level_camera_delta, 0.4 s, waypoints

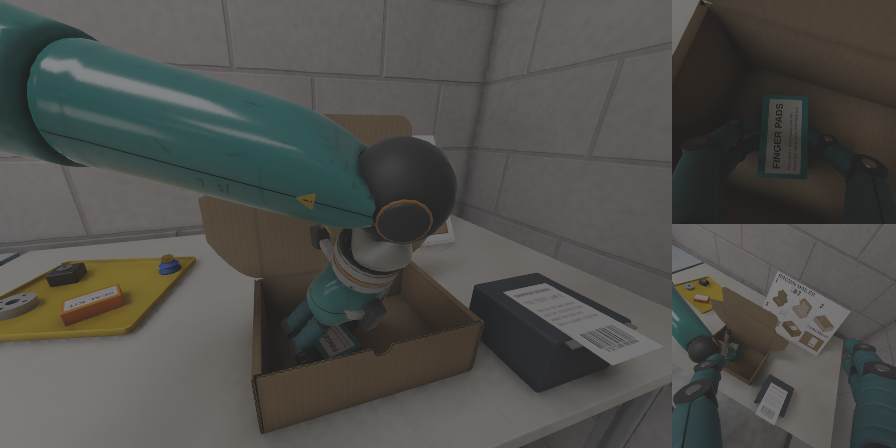R 220 -164 201, -39 59 71, 69 -32 65, 126, tips 0 -75 146, 12 74 147, -12 74 147. L -9 249 257, -22 90 38, 86 0 51, 47, tips 0 32 145, 12 -32 146, -12 -32 146. Base. Camera 276, 0 35 94, 100 0 0

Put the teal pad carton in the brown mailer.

R500500500i500500500m500500500 L500500500500500500512t500506500i500494500m500494500 B500500500
